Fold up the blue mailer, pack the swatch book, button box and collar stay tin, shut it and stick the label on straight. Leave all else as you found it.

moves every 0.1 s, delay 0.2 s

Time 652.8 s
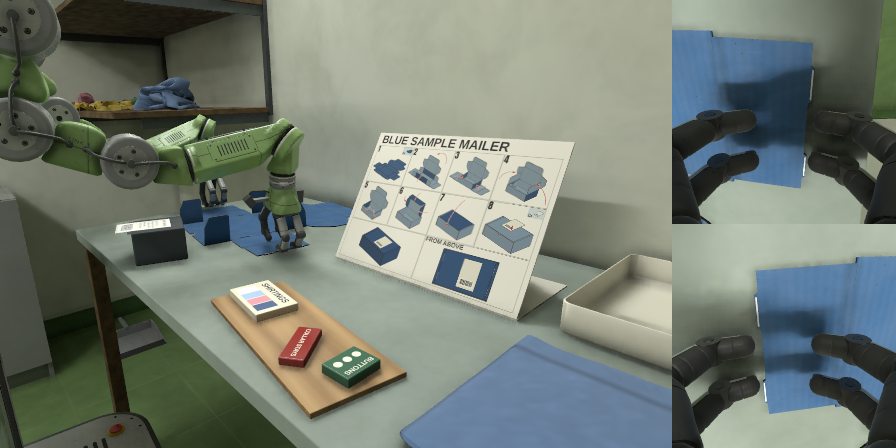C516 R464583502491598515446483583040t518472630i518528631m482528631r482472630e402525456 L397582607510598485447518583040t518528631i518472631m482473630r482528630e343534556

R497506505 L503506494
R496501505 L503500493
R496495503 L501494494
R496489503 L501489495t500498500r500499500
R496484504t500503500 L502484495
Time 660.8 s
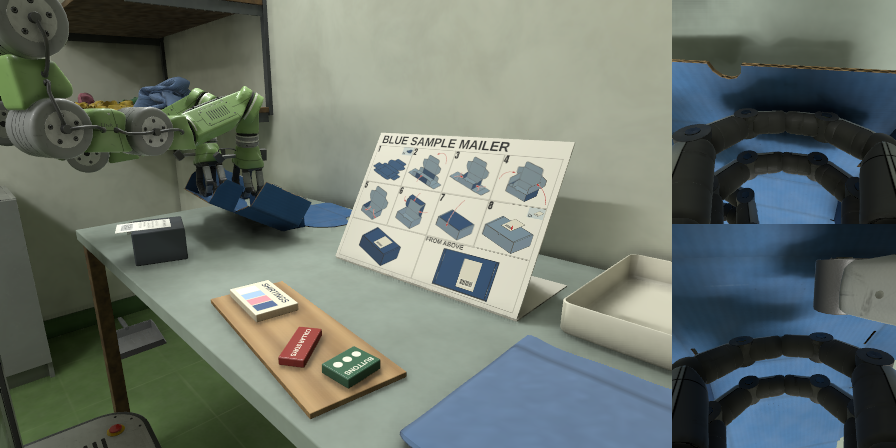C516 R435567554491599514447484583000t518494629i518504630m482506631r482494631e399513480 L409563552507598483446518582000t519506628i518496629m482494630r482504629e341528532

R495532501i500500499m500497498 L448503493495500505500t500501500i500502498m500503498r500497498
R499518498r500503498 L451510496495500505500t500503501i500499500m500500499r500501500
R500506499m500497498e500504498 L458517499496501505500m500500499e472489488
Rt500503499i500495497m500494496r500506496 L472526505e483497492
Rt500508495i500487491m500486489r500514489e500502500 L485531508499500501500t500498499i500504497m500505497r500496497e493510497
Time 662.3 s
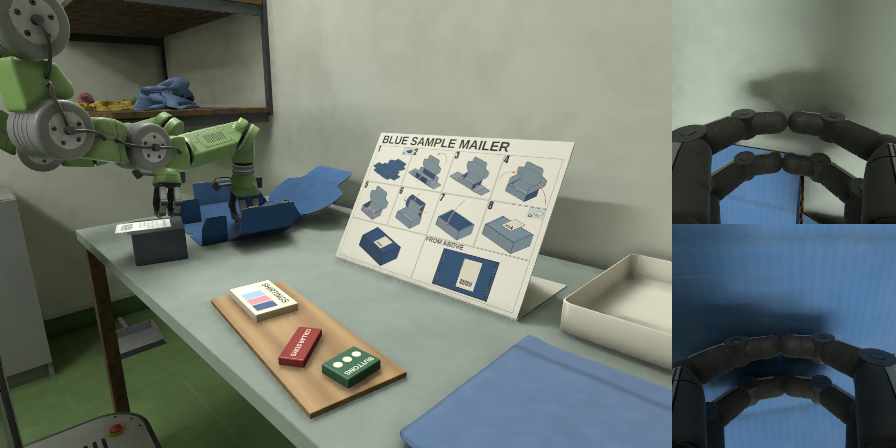C516 R431584556491599515447483583000t518491629i518504629m482506629r482494629e397521481 L379578551498596473444521580000t519510629i518494629m482492629r482507629e318526522

R498522498t500503498i500493496m500492495r500507495 L503500502t500498502i500500502
R498522498t500508495i500487491m500485490r500514491 L508497505500500501500m500498502r500502502
R498522497t500512494i500483488m500481487r500519488 L514493508t500497501m500500501r500500501
Ri500482488m500480487r500519487 L517489510499500501500t500497500i500501500m500501501r500499500
Rr500520487 L517486510499500501500t500497500m500502500r500498500
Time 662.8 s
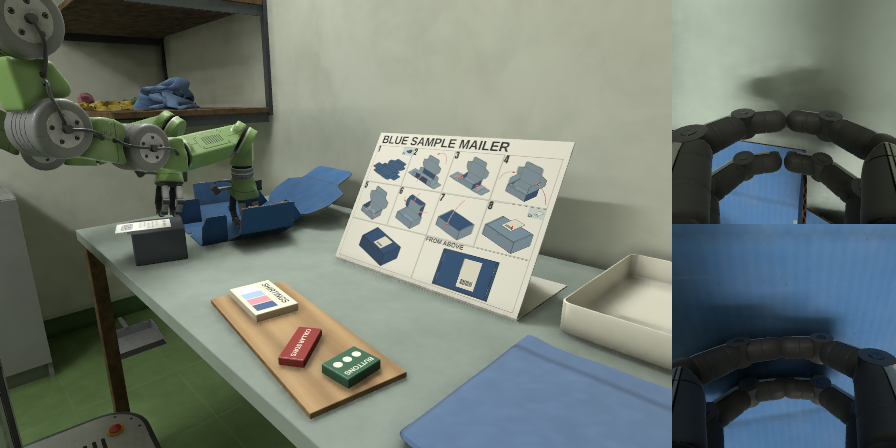C516 R432586556494599515447484583000t518493627i518503627m482506627r482495627e397522481 L381576552497596474444520581000t519509631i518494630m482491630r482508630e320525524

Rt500512494i500481488m500479487r500520487 L519485511499500501500t500496496i500508495m500506496r500494496
Rt500513494 L520487512499501502500t500494495i500511493m500509494r500491494
Rm500478486 L522490513499501502500t500499498i500504498m500502498r500498499
Ri500480487r500521486 L523493514i500502499m500501500r500500501
L523496514499501501500t500500499i500501499m500499500r500501501
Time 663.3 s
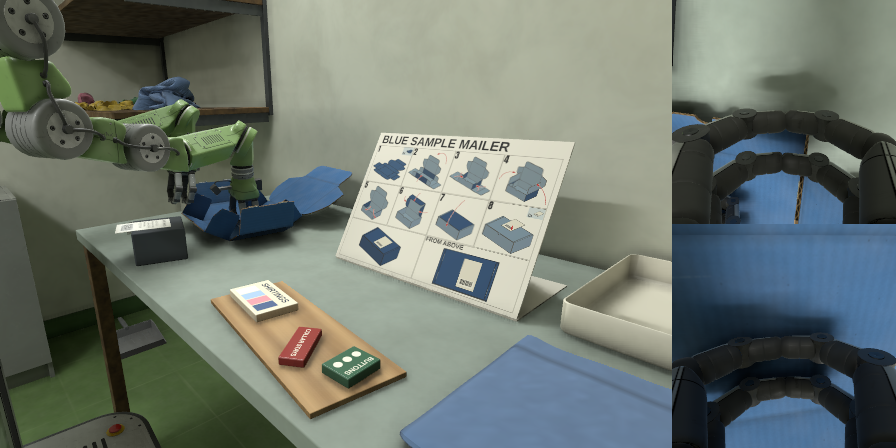C516 R432586556494599515447484583000t518494627i518504627m482506629r482496628e397522482 L388569557495596472444520580000t519506630i518495629m482493629r482505628e329520530

L523500514499501502500m500501500
L524503514499500502500e523490514
L522506513e521491513
L517509511499500501500e515495510
R497521498 L512511507r500500501e511499507
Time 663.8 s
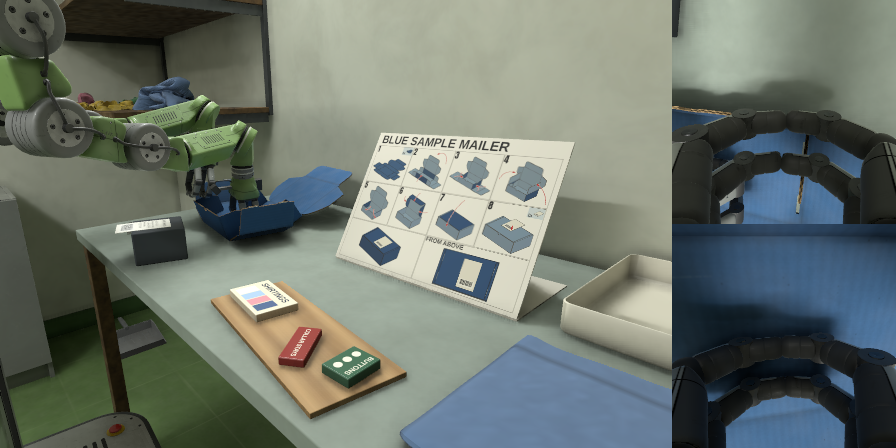C516 R432586556494599515447484583000t518494628i518504628m482506629r482496629e397521481 L400567565492595471443520580000t519508630i518494629m482492630r482505628e343514540

R497511498t500513493i500479487m500477485 L506509504
R498498497 L502507502499500500500m500502499
R500481496501499502500i500479486m500477484r500522485
R505463497503500499500i500479484 Lt499494497i500510495m500510494r500495498
R508452495503500497500t501514490 L497505498499500501500t499488493i500517488m500518488r500487493
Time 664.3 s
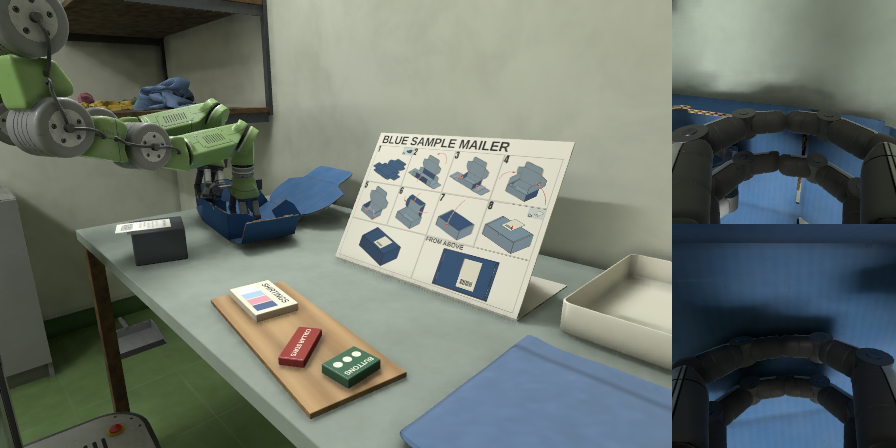C516 R431584556492599514447484583000t518494629i518504629m482505630r482495630e397521481 L404569567492595471443520580000t519507629i518494629m482491630r482503626e346513541

R512451494503500496500m500477483r500522483 Lt500486491i500521485m500522485r500484490
R521457496503500495500e507489499 Lt500486490
R532467498504500495500e513491502 L499505498
R542478500505500495500 Lt500486491m500521486r500483489
R548488501505499494500t499510493i500484489m500482488r500517488
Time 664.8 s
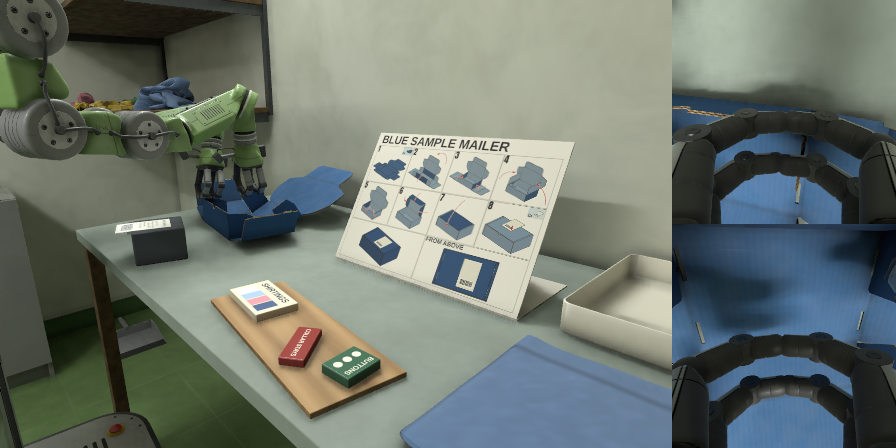C516 R440561554499598520446482582000t519494629i518504630m482505630r482495630e398515478 L404569567492595471443520580000t519506629i518496629m482492629r482503627e346513541

R550493502505499493500t499505496i500490493m500488492r500511493
R549495502505500493500t500501499i500497498m500495497r500505497
R540506500504500495500t500499499i500500499m500498498r500501498
R530518498503500497500t500499499m500498498
R521525496m500498498
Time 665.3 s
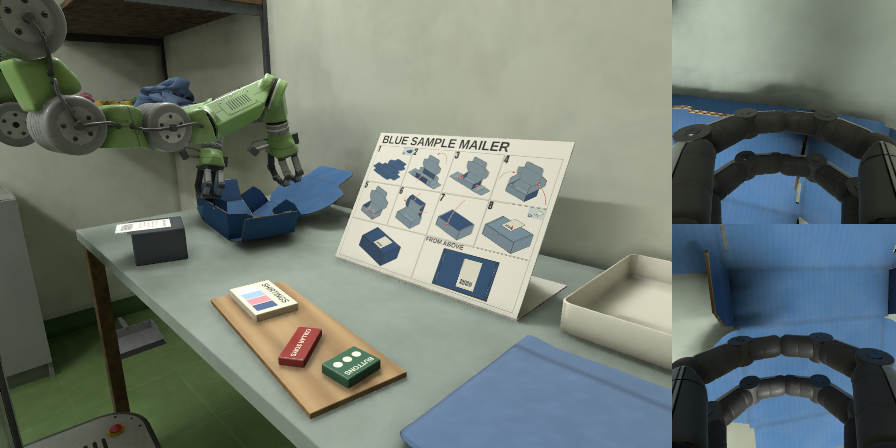C516 R466555556508595529443480580000t518492630i518504630m482506631r482495630e409511481 L404569567492595471443520580000t519505630i518496630m482493629r482503627e346513541

R513526496
R503523495r500502499
R495517495 Lt500491493i500516489m500516491r500488493
R495509497t500501500 Lt500495496i500510494m500510495r500494497
R498503499 Lt500500499i500503498m500504499r500500501
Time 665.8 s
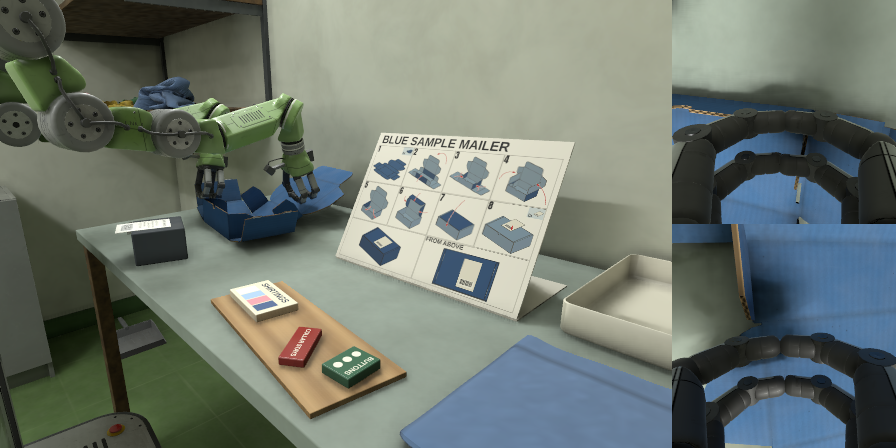C516 R474568554510595531443480580000t518491629i518505629m482506630r482494630e414515481 L404569567492595471443520580000t519505630i518496630m482493629r482503627e345513541

Lt500501500i500500499m500501500r500503502
Rt500502500 Lt500501499i500499499m500501500
Ri500498500 Lm500501499
Lt500494496i500509494m500509494r500495498
Ri500498499 Lt500488492i500517488m500518488r500487492
R500500501 Lt500486491i500520486m500521485r500484490
hold
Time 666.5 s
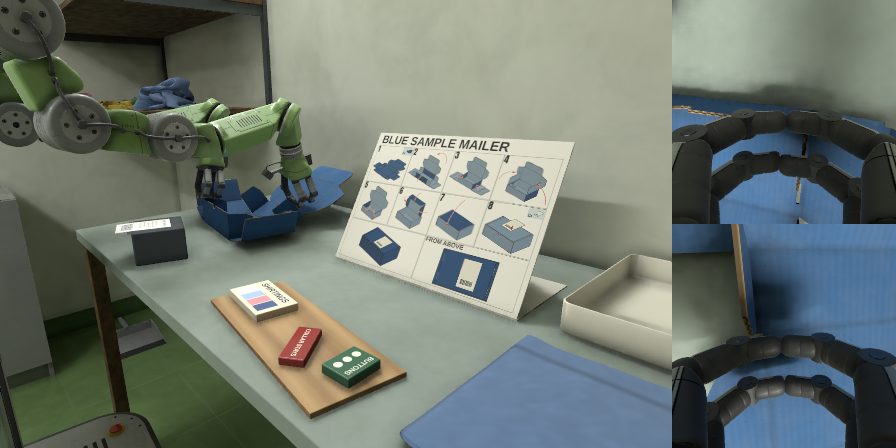C516 R473569554510594531443480580000t518492630i518505630m482506630r482494630e412517480 L404569567492595471443520580000t519508629i518495629m482491629r482503626e346513541

Ri500498499
Rm500498499 Lt499487491m500520487r500483489
hold
R496500497 Lt500489492i500517487m500517489r500485491
R489500493500501500500 Lt500493496i500512493m500512494r500491496
R483498490 Lt500498498i500505497m500506498r500497499
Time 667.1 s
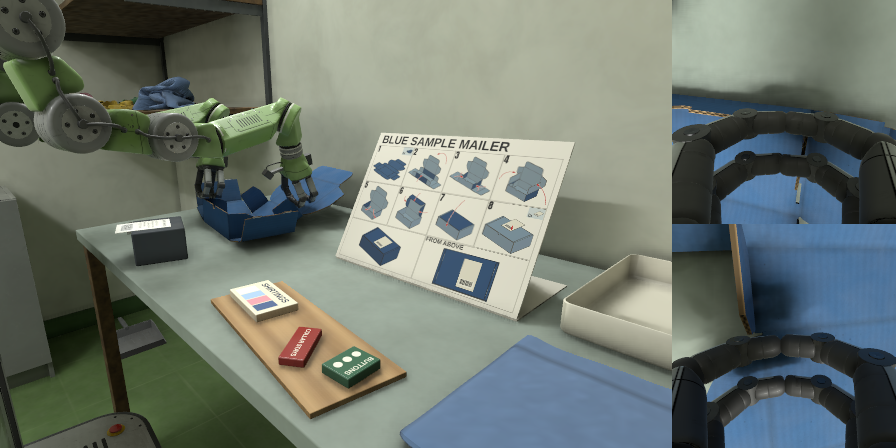C516 R473569554510594531443480580000t518492630i518505630m482506630r482494630e412516480 L404569567492595471443520580000t518506629i518496629m482493628r482503627e346513541

R480496489t500504498i500494497m500495497r500505497 Lt500502500i500499500m500500501r500503502
R478498488t500509494i500486490m500487490r500513490 Lt500499499i500503498m500504499r500499500
R478501488499500501500t500513490i500480483m500480483r500519483 Lt500492495i500512492m500513492r500491495
R478503488498500503500i500480484m500480484r500520485 Lt500487491i500520485m500521485r500483489
R478506487496500506500t501513491i500479484m500480486
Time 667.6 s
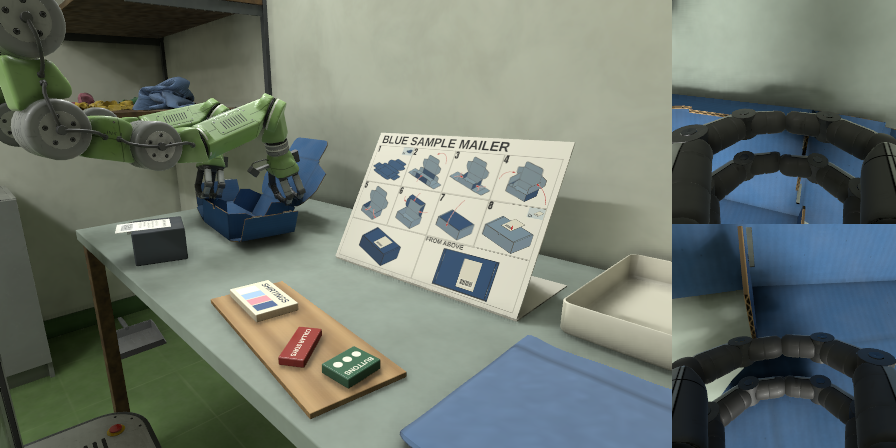C516 R464566548511594531443480580000t518493629i518504630m482506629r482495628e406520474 L404569567492595471443520580000t518507629i518495629m482492629r482504626e346513541

R479510487495500509500 L498505499t500487492
R481512487494500511500m500479486r500520486 Li500520486m500520487r500483489
R481513486494500512500r500521486
R481511486494500512500t500513492m500478485
R482508487495500509500i500479485 Lt500487492r500482489
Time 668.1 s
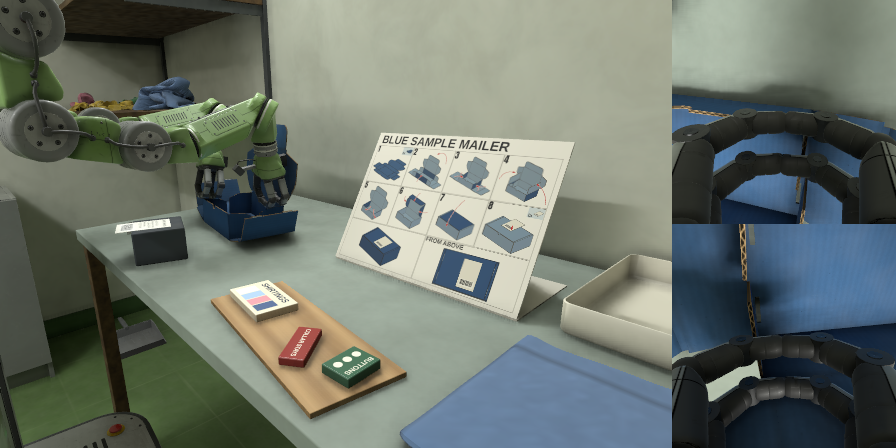C516 R453568541499597523446480582000t519494628i518504629m482505629r482495628e402520471 L404569567492595471443520580000t518505629i518495629m482493628r482504627e346513541

R482509488496500507500r500521485 Lt500487491i500521485
R486509491 Lt500491494i500515490m500515492r500488493
Rm500477484r500522485 Lt500495497i500510494m500509496r500494497
R496508498 Lt500500499i500503498m500503499r500500501
Lt500502500i500500499m500499501r500503502
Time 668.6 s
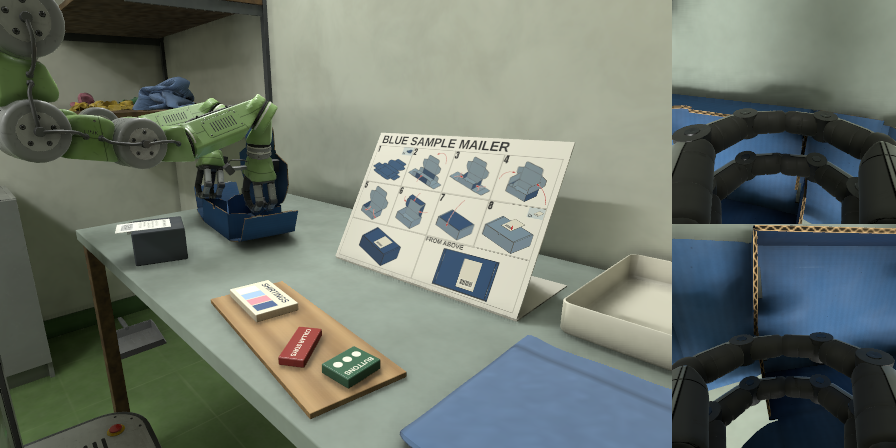C516 R446569535490598517448480583000t519494629i518504630m482506629r482495629e400518469 L404569567492595471443520580000t518505629i518495629m482493628r482503627e346513541

Rt500509494i500484489m500482489r500517490 Lt500496497i500508495m500508496r500495497
R497508498t500505497i500490494m500488494r500511494 Lt500490493i500516489m500516489r500487492
R494508497t500500499i500496497m500494497r500504498 Lm500517489
R492509495500500501500t500498500i500500499m500498499r500501500 Lt500491495i500514492m500515492r500489495
R491509495 Lt500492496i500512493m500513494r500491496
R491509496r500500499 L498504499t500493497i500511494m500512495
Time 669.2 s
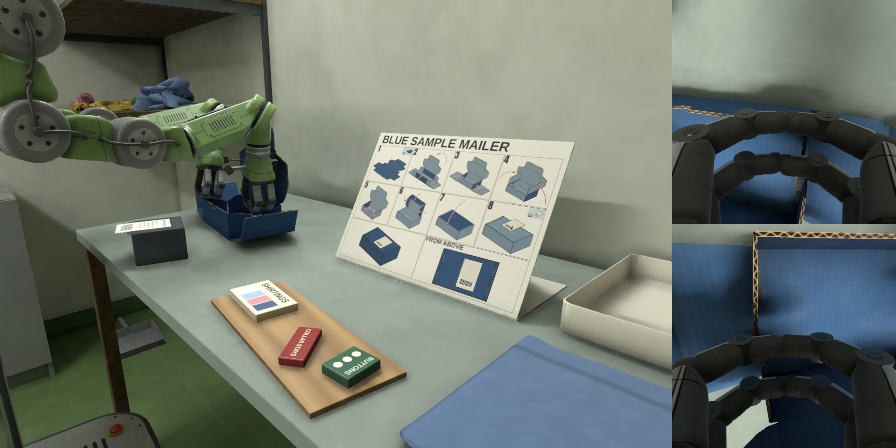C516 R445569535490598517448480583000t519493629i518504630m482506630r482496629e400518469 L404569567492595471443520580000t518506629i518496629m482492628r482503627e346513542

R494507498m500497499r500499500 L500497501500500500500t500499498i500504496m500505497r500498498
R497505499500500501500 L503490503502500499500t500508501i500492500m500494501r500509502
Rt500503499i500494497m500492496r500505498 L509491508507501498500t500514503i500485502m500487502r500516503
Rt500506498i500490494m500488493r500510496 L513496512511501497500t500512502i500485502
Ri500490494 L515499514512501496500t500508501m500491501
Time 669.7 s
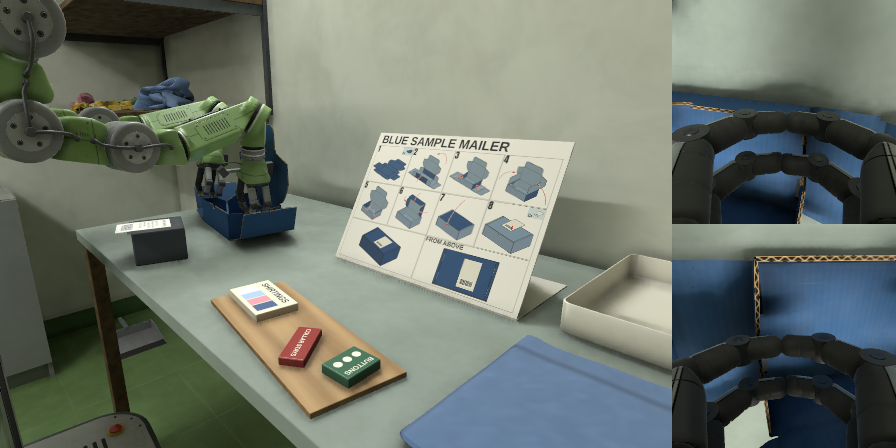C516 R443570534490598517448480583000t519492628i518505630m482507630r482495628e397520467 L405567568493596472444519580000t518508629i518495629m482492629r482505628e346512541

L515499515513501495500
R499505499t500505498i500490495m500488494r500510495 L514500515512501495500t500501499
L513503512511501496500
Re501506500 L508510507507501497500e502504498
L502518502
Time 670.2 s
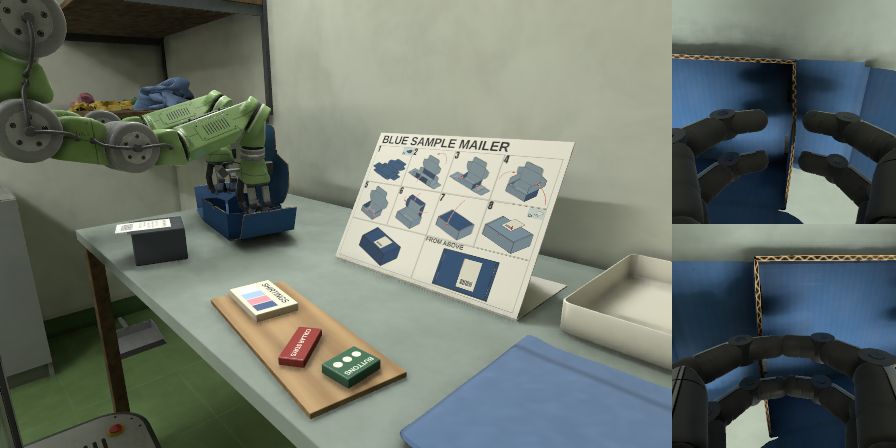C516 R443570534490598517448480583000t519494628i518505629m482506630r482495629e397520466 L412566577498600494446504584025t518521631i518480631m482480631r482520631e348515541

Rr500511495 L499522500
Rt500506498i500489494m500487494 L499519499
L499511499
hold
hold
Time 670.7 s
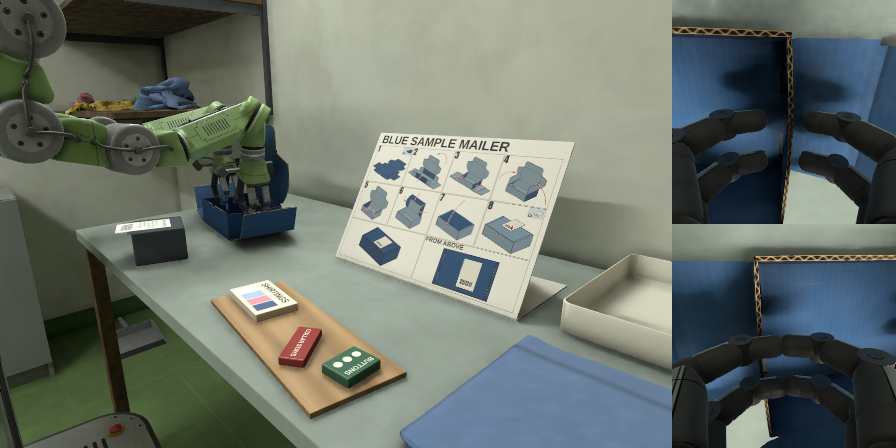C516 R443570534490598517448480583000t519494629i518504630m482506630r482496629e397521467 L414575579500600500447500585025t518521630i518480631m482480631r482520631e348519540

Lt500496500i500503500m500503500r500496500
Lt500494500i500505500m500505500r500495500
Lr500495500
Lt500496500i500505500m500505500r500495500
Li500505500m500505500r500495500
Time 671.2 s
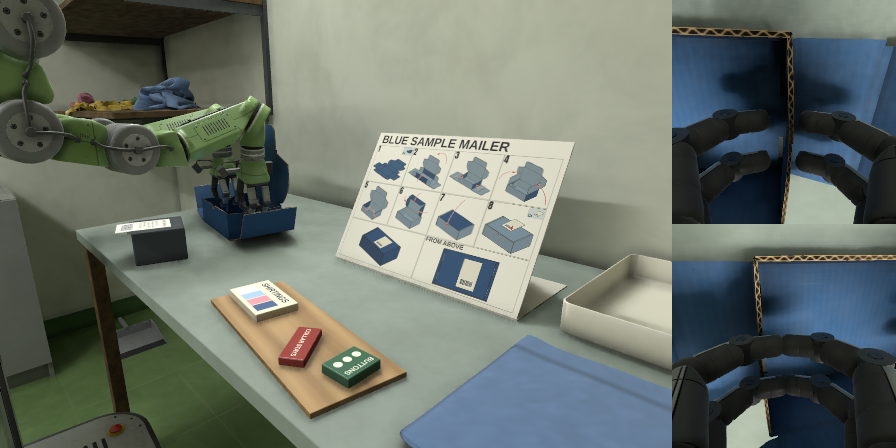C516 R443570534490598517448480583000t519494629i518505630m482506631r482495630e397521467 L414576579501600500447500585018t518516630i518483631m482483631r482517631e348520540

Lt500498500i500505500m500505500r500495500
Lt500497500i500505500m500505500r500495500
Lt500496500i500505500m500505500r500495500
Lt500496500i500505500m500505500r500495500
Lt500496500i500505500m500505500r500495500
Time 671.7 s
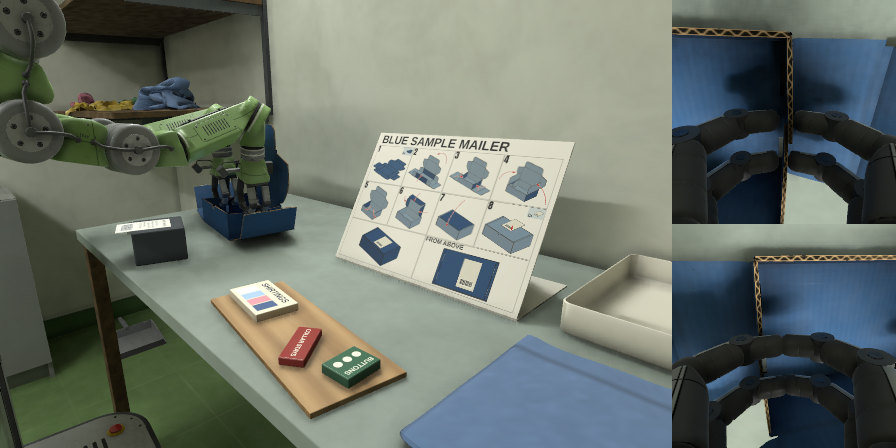C516 R443570534490598517448480583000t519494629i518505630m482506631r482495630e397521467 L414576579501600500447500585007t518512631i518490631m482489631r482510631e348520540

Lt500496500i500504500m500500499r500500499
Lt500500499i500502499m500503498r500497498
Lt500498497i500506495m500507495r500493495
Lt500495496i500510493m500511494r500489493
R499503499t500505497i500490494m500488493r500510494 L500501500t500494496r500489493
R499494499t500497500i500499498m500498497r500501498 L500507500i500508495
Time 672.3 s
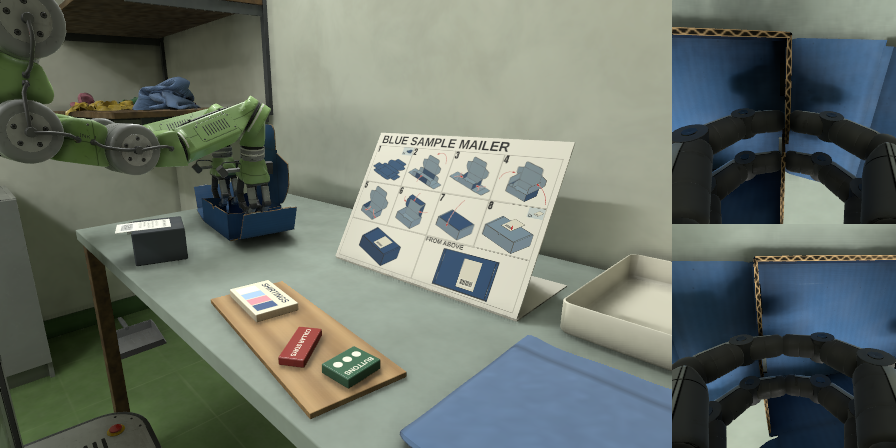C516 R443570534490598517448480583000t519494629i518505630m482506631r482495630e397521467 L414576579501600500447500585000t518509630i518494630m482492630r482507631e348520540

R500483497t500485502i500515500m500514499r500485500 L500513500
R504474489t500479500i500524500m500523499r500479500 L499518499r500490495
R509473479499500500500t500480501i500524501m500522500r500477501 L498521499m500510495
R514477470498500500500 L498520499
R517480466
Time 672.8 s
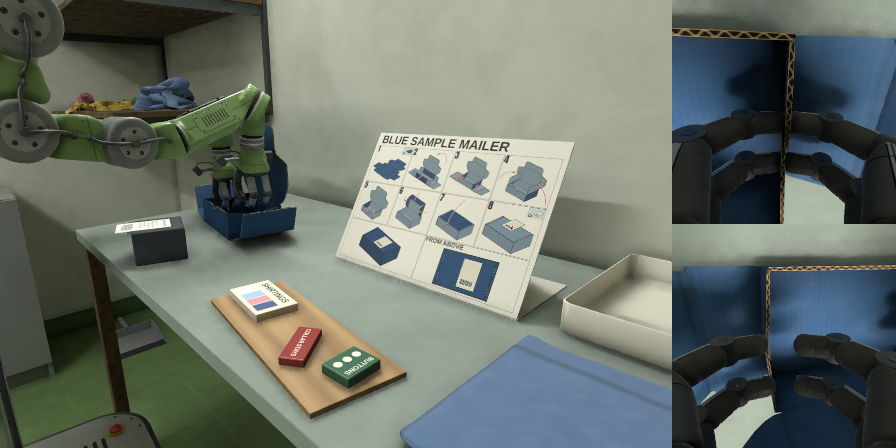C516 R443562530490598518448480583026t519478630i518520630m482520630r482481630e397518466 L415578579502600501447500585000t518509628i518494628m482492629r482507629e348521540

R520486464501500501500i500502500 L498510499
R522492465503500502500 L498507499
R520496471504500503500 L498505499
R514498479503500503500 L498504499
R507499489
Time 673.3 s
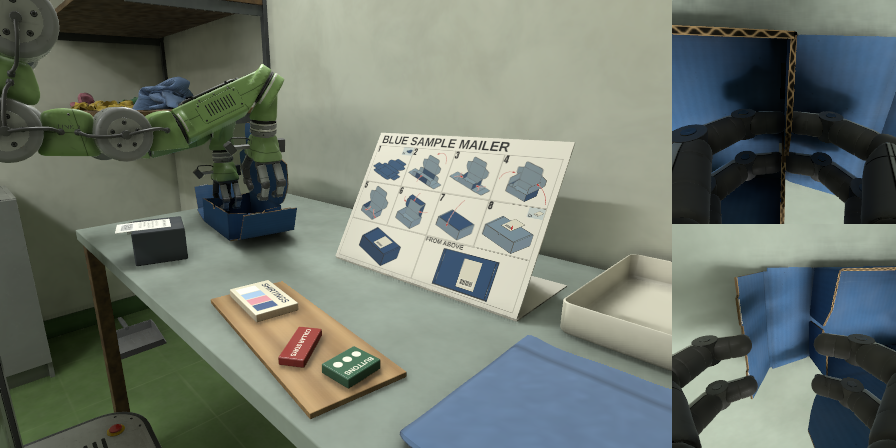C516 R454554512489597520448477582044t519469631i518530631m482530630r482470630e399513459 L415579579501600501447500585000t518509628i518494629m482493629r482507629e348522540

R501499496
hold
L498504499
R501500498 Lt500493497i500512494m500513493r500487493
R507503490499500499500 L498503499t500489494i500518488m500519487r500480487
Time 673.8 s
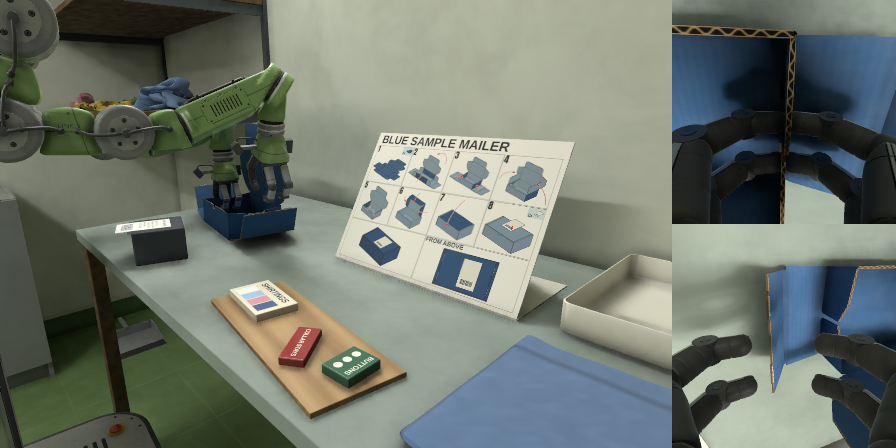C516 R458554508486597522449474582044t519470631i518530631m482530630r482470630e401512457 L415579579501600501447500585000t518509629i518494629m482493629r482507630e348522539

R512507481497500498500 Lt500487492i500520486m500521485r500478485
R515514476495500497500 L498502499i500520485
R514522477495501497500
R508529487497501498500 Lm500522484r500478484
R500529498
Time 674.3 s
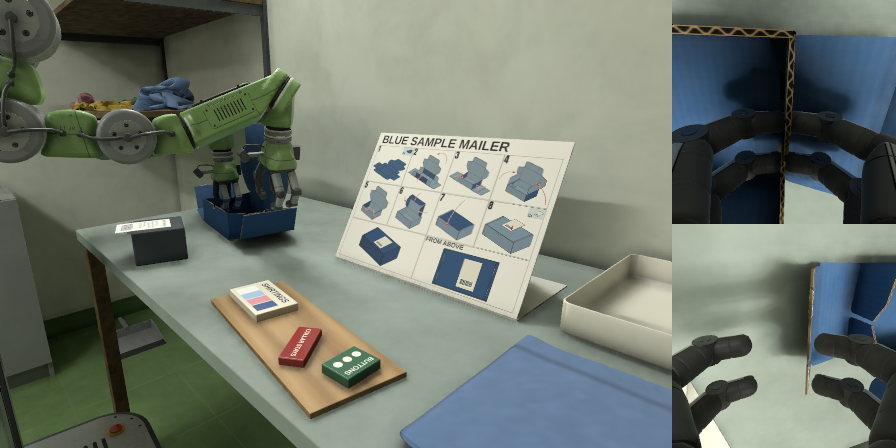C516 R464558500489598517448480583044t519470631i518530631m482530630r482470630e403514456 L415579579501600500447500585000t518508629i518494629m482492630r482507630e348521540

R491516512503500503500
R485502524508500507500
R481497531511500509500
R480497533512501509500m500501501
R480498533512501509500
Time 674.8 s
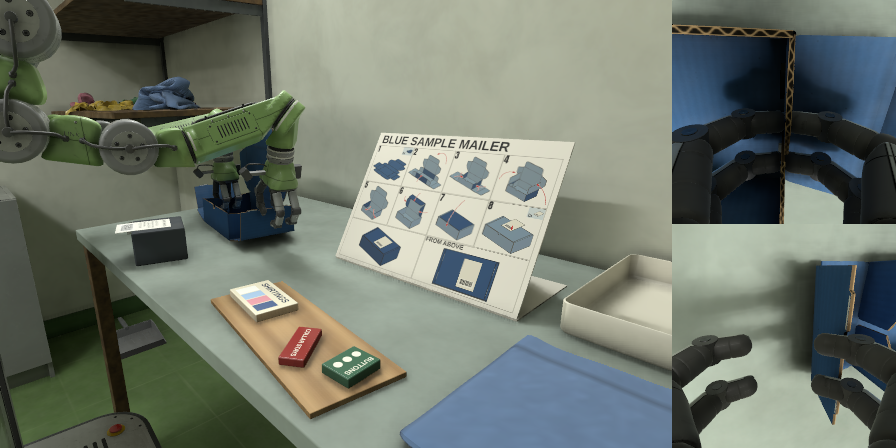C516 R461567505483596522450472582044t519470631i518530631m482529630r482470630e403518456 L415579579501600500447500585000t518508629i518494629m482492630r482507630e348521539

R480500534511500508500
R480503533510500506500
R481504530508500504500
R484505525505500502500
R486507522m500501501
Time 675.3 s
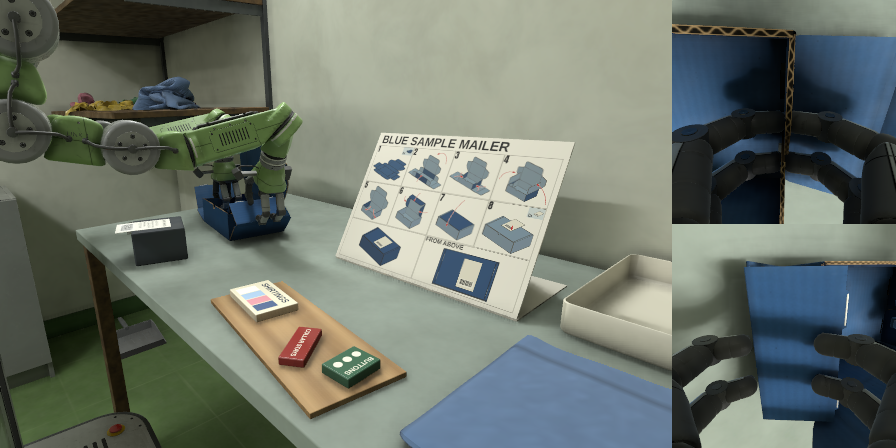C516 R449567523470586540457450575044t519470631i518530631m482529630r482470630e402519458 L415579579501600500447500585000t518508629i518494629m482492630r482507630e348521539

R487512519
R490516515t500497506i500497500m500497500r500503500
R495514510499501499500t500502503i500495500m500495500r500505500
R500509503498501495500m500499500
R499508499496500491500t500500501i500495500r500505500
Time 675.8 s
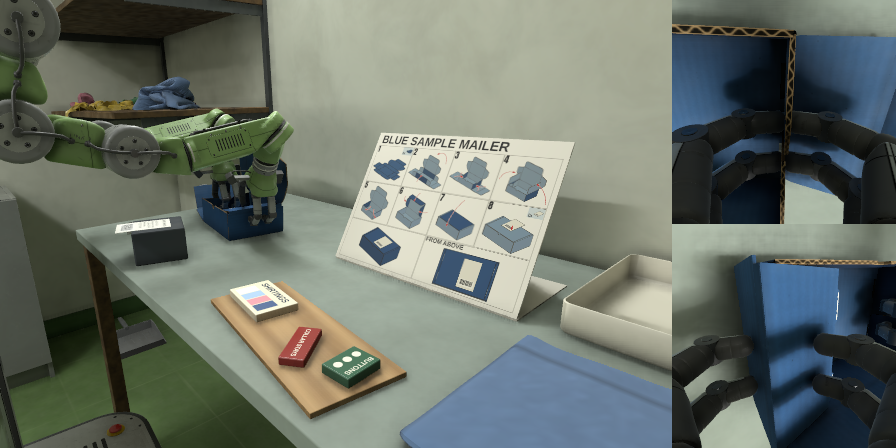C516 R443571533469585542457448574042t519471630i518529631m482530631r482471630e401521460 L414579579501600500446500584000t518508629i518494629m482493630r482507630e348521540

R499508498495500488500t500498500i500501500r500505500
R499508498495501485500i500501500
R500507497495501484500t500502499i500496499m500495498r500503499
R500505497493501484500t500504499i500492498m500493498r500503499
R501505497492502484500t500504499i500491498m500493498
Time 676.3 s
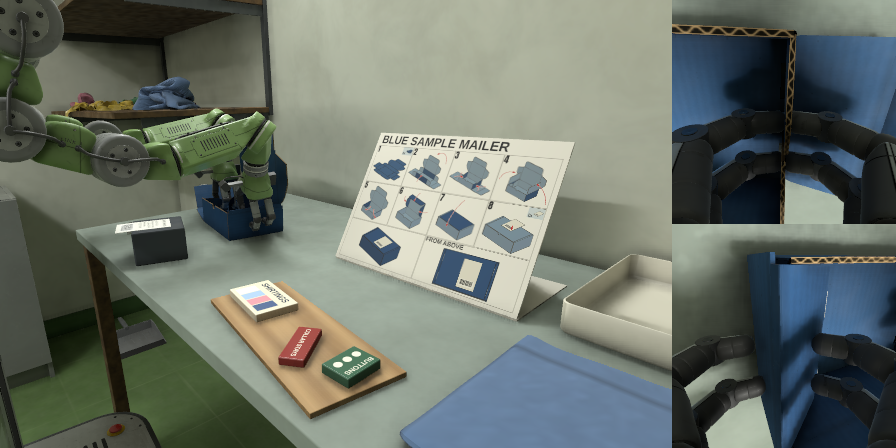C516 R444575533488592536449463577041t519471630i518529631m482529631r482478630e395525459 L414579579501600500447500585000t518508629i518494629m482493630r482507630e348521540

R501505497491503484500t500503499i500492498r500503499
R502505497491504484500t500503499i500493498m500496499r500504499
R502504496491504484500t500504499i500492498m500496499r500505498
R502504496492504485500t500504500i500491498m500495499r500505499
R502503496494503487500t500504500i500490498m500495499r500504499
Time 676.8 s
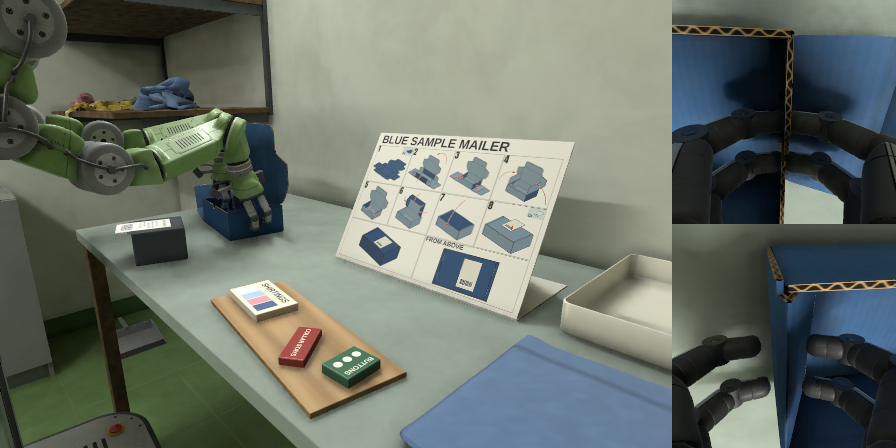C516 R445578531518596522446491584030t519477629i518523629m482521629r482482629e387528458 L415579579501600500447500585000t518508629i518494629m482493630r482507630e348521540

R502503495496503490500i500490498m500496499r500504499
R502502496497502494500t500502499i500490497m500496498
Rt500505499i500488497m500493498r500506498
R501502497t500505499i500488496m500493498r500506498
Rt500504499i500487496m500493498r500506498
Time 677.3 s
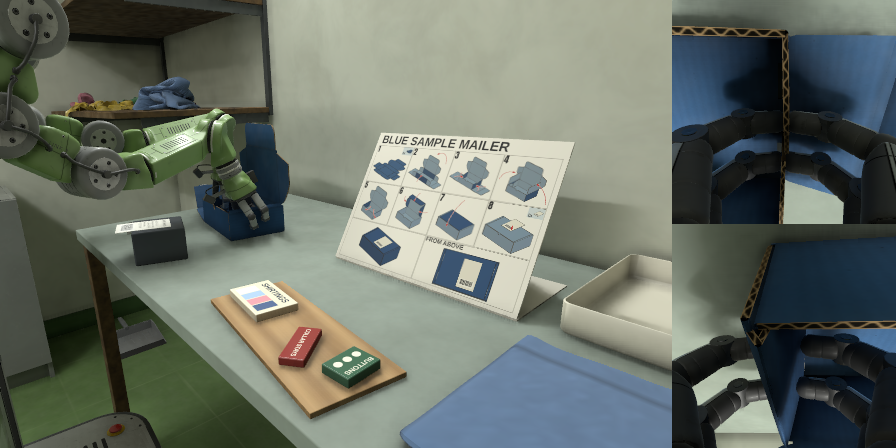C516 R446578530536592514450506586022t519482628i518520629m482517628r482487627e383530457 L415579579501600500447501585000t519508629i518494629m482493630r482507630e348521539

Rt500502499i500488495m500493497r500507497
Rt500502498i500487494m500492496e500508499
Rm500492496r500508496
Rt500502499i500486493m500491495r500508496
Rt500502499i500486493m500490495r500509495
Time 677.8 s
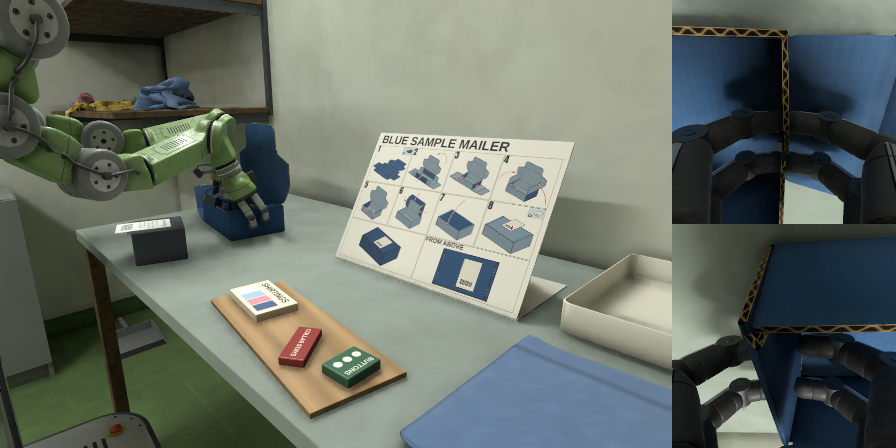C516 R446578530536592514450506586014t519486627i518517629m482515628r482488627e383531457 L415579579501600500447501585000t519508629i518494629m482492630r482507630e348521539

Rt500503499i500485492r500510495
Rm500489494
Rt500503498i500484491m500488493r500511494
Rt500504498r500512494
R500500499500500500500i500483490m500487492r500512493
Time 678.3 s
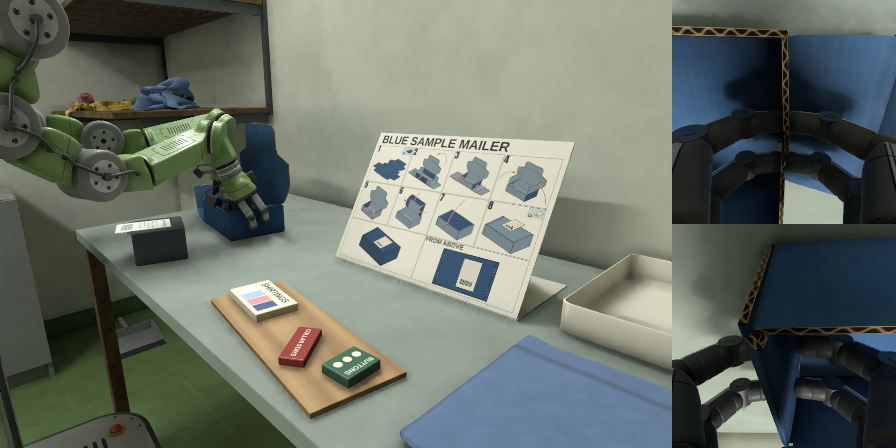C516 R446578530536592514450506587013t519487627i518516629m482514628r482488627e383531457 L415579579501600500447501585000t519508629i518494629m482492630r482507630e348521539

Rm500486492r500513493
Rt500505498i500482489m500486491r500514492
R500499499m500485491
R499500500500500500500i500482488
hold
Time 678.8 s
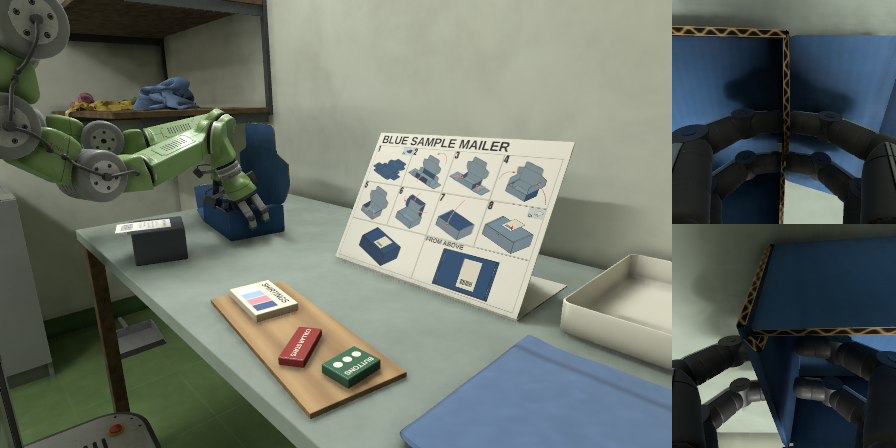C516 R446578530536592514451506587011t519488627i518515629m482514628r482488627e383531457 L415579579501600500447500585000t519508629i518494629m482493630r482507630e348521539

Rt500505497r500515491
hold
Rt500504498i500484490m500487492r500513493
Rt500502499i500493496m500494497r500506497
Rt500499500i500501500m500500501r500501500
Rm500501500r500499500
R500500500t500498500i500502500m500502500r500498500
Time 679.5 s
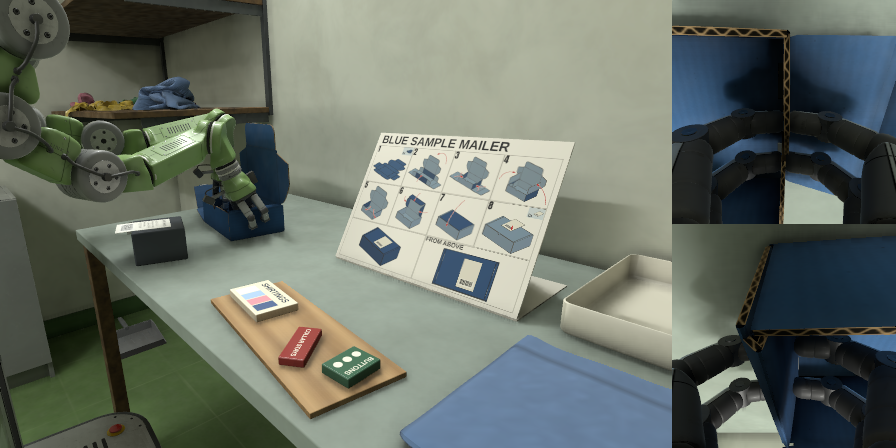C516 R446578530536592514451506587012t519487627i518515629m482514628r482488627e383531457 L415579579501600500447500585000t518508629i518494629m482493630r482507630e348521539

Rt500498500i500502500m500502500r500498500 Li500521484
Rt500496501i500503500m500504500r500497500
Rt500497500r500497500
Ri500502500r500498500
Rm500500499
